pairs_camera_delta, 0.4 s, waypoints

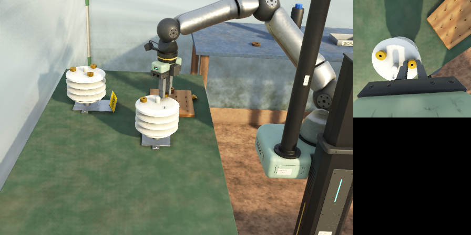R -40 -86 1450, -7 88 47, 59 -35 73, 22. Base. Camera 774, 6 -88 -47

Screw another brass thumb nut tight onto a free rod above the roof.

position x=+0 y=+0 z=+0 rotation rx=-3.5 ry=+48.1 rz=+25.8 grip=-22 | base forward=+0 left=+0 turn_left=+0.0
